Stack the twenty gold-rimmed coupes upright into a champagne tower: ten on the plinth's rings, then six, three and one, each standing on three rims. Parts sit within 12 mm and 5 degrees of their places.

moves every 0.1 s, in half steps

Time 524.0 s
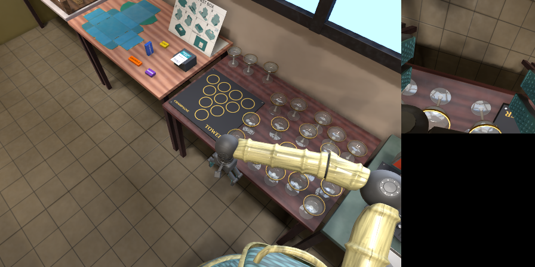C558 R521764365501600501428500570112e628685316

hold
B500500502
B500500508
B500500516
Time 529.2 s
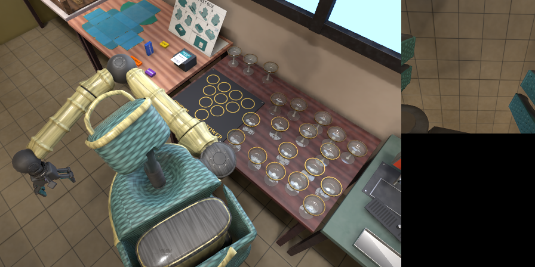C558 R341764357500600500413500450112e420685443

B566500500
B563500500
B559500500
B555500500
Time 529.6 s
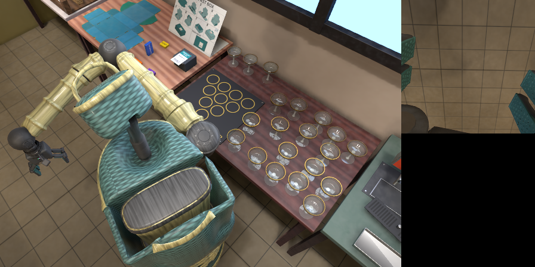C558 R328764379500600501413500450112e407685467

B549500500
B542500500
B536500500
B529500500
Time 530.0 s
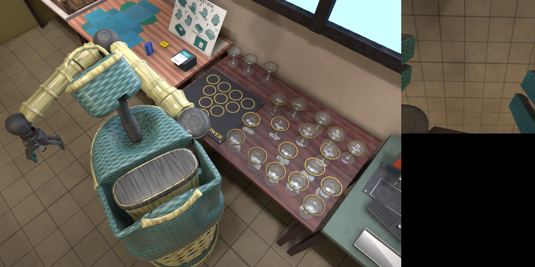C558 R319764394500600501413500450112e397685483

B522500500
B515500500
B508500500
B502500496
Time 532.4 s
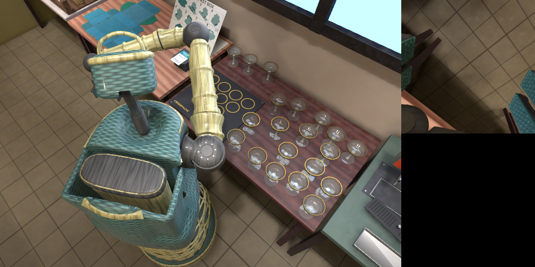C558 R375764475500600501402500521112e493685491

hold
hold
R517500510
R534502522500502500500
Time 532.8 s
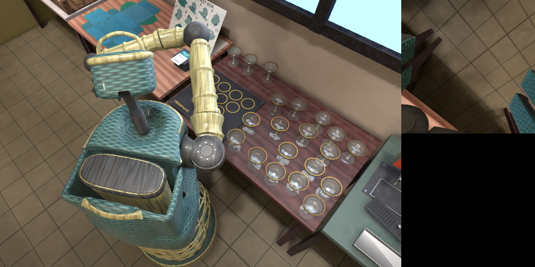C558 R377764477500600501402500521112e494685491

R551504534500506500500
R564504542500508500500
R577504550500512500500
R588504557500518500500
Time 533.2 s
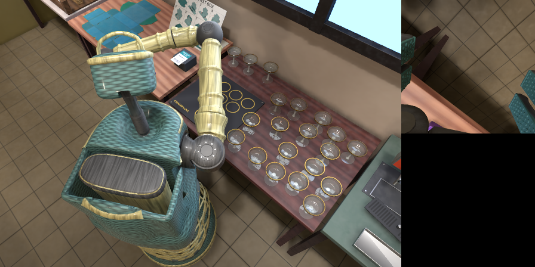C558 R392765486500600501404500528112e507685491

R594506562500522500500
R596506561500522500500
R594506562500522500500
R594506562499522498500
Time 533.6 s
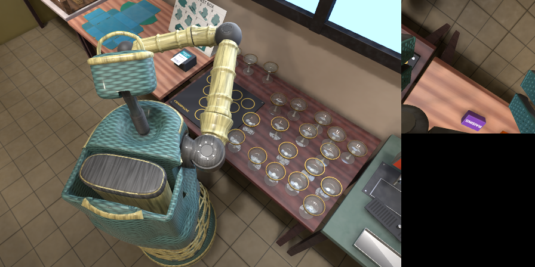C558 R412767500499600501410499544112e528686489

R597506562499522498500
R597506562500522500500
R594508562500520500500
R594508562502520499500
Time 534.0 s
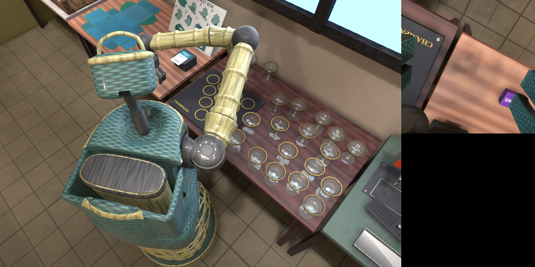C558 R430768512499600500417499556112e546687485

R594508562500522497500
R594506562499522498500
R594506562500522500500e564516475
R594508562502522499500
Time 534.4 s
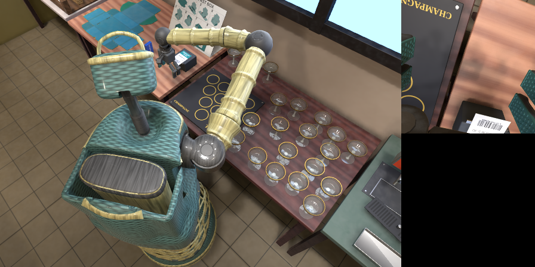C558 R453770527499600500428500570112e560689480

R594508562502520499500
R591506562500520500500
R594506562500522500500
R594508562502522499500
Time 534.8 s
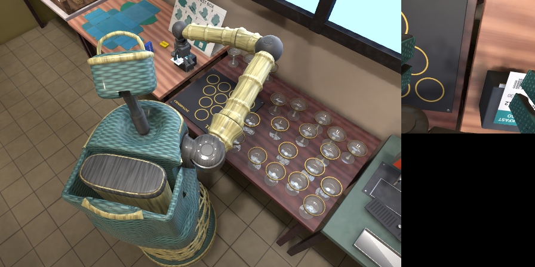C558 R473771541499600500440500580112e570692475

R594508562502520499500
R594508562502520499500
R594508562500522500500
R594510562500522500500
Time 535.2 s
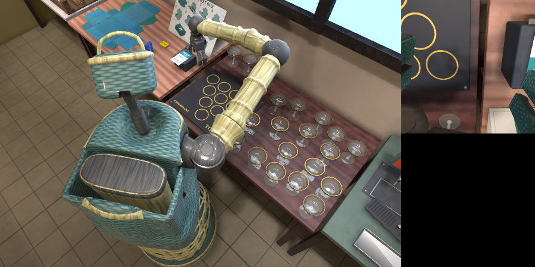C558 R493773554499600500454500589112e577695471

R594510562502522499500e520520490
R594510562502522499500
R594510562502522499500
R594510562502520499500
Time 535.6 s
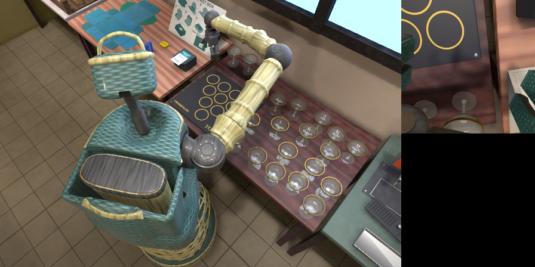C558 R511775566499600500467500594112e580699469

R594510562502520499500
R591512562502522499500
R592514563502522499500
R590516560502520499500
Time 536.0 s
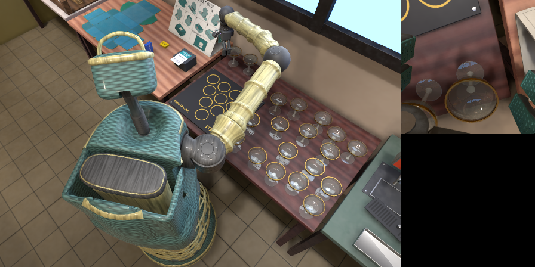C558 R531778579499600500482500598112e580703471

R585516556500520497500
R572516549500516497500
R549518536502510499500
R531516522502506499500
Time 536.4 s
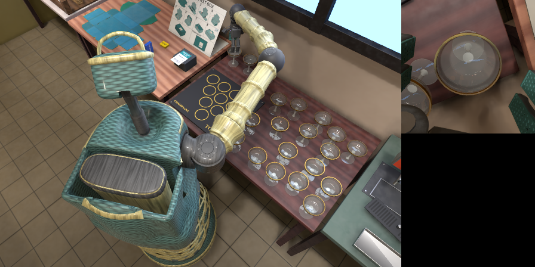C558 R548783590499600499494501600112e576708474

R513508510
hold
hold
hold
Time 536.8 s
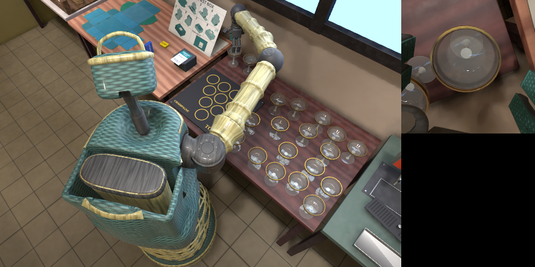C558 R549783591500600500495500600112e575709475

hold
hold
R502510499
R505524496
R505544496
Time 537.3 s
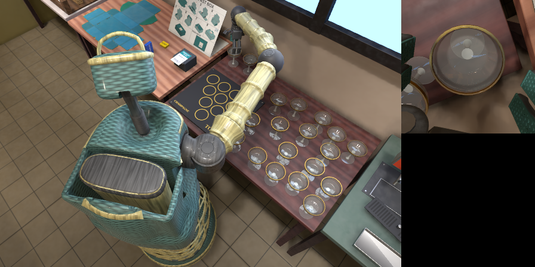C558 R549786591500600500495500600112e575710475

R503556498
R500552500
R498536501
R499516498
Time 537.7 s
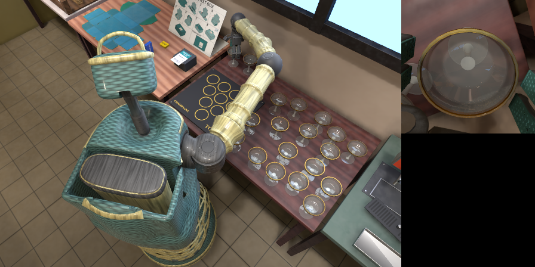C558 R550797591500600500495500600112e575715475

R500504500
R500498500
R497498500500502500460
R500498500500502500460
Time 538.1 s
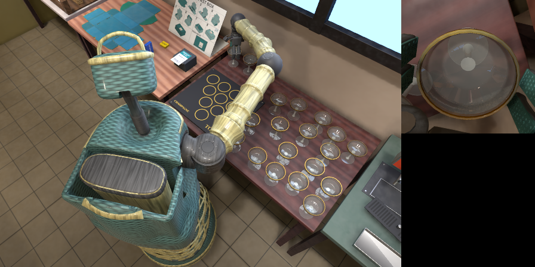C558 R550797591500600500495500600100e575715475

R500498500500500500460
R500500500500500500460
R500498500500500500490
R499486498500500500490
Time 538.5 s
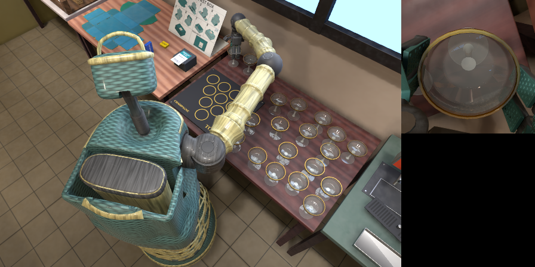C558 R550796591500600500495500600090e575715475

R496470498500500500490
R488452491
R478446477
R458454457500502500500
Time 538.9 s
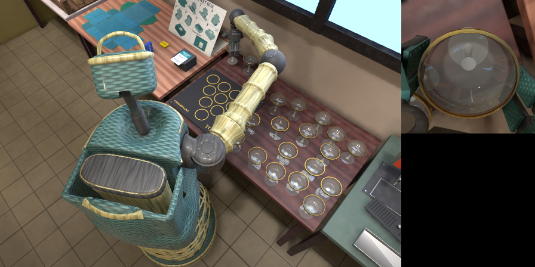C558 R547788588500600500495500600090e577710473

R438466437500504500500
R425480424498506501500
R420488420498506501500
R419494418498506501500
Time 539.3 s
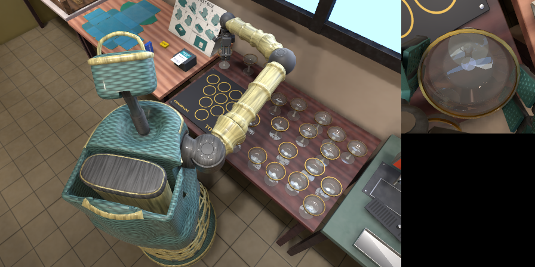C558 R531783571500600501500499600090e585703467

R420498417497508500500e522488479
R425502424497508502500e516494485
R435506434497506502500
R452512453
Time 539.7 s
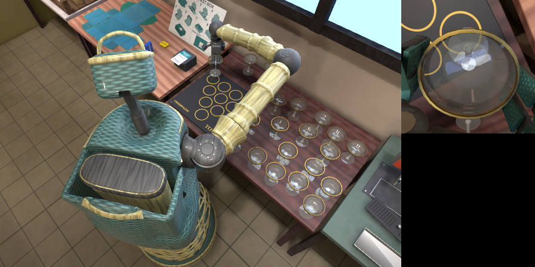C558 R516784556500600500505500600090e588700463

R468514471
R483510488
R495504496500502500500
hold
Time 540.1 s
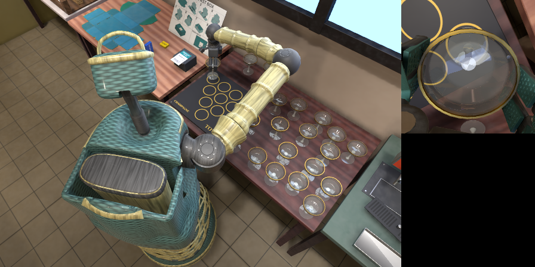C558 R513786553500600500505500600090e588700463

hold
R501504502
R504512502
R503520500501500502500
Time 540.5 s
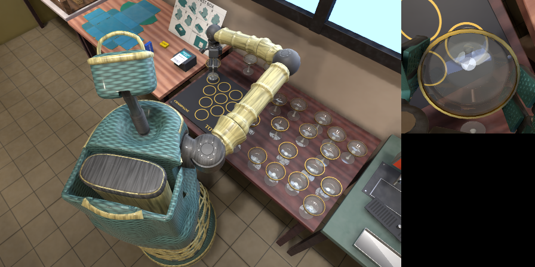C558 R514787554500600500505500600090e588701463

R501524502
R500522500
R500518500
R500510500
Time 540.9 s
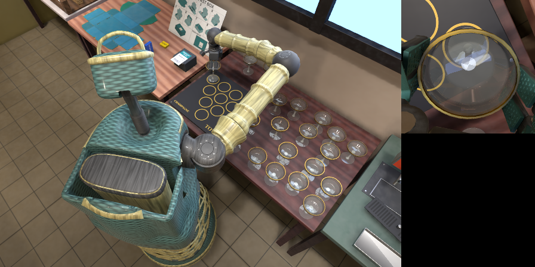C558 R514793554499600500505500600090e589703464

R500506500500500500521
hold
hold
hold
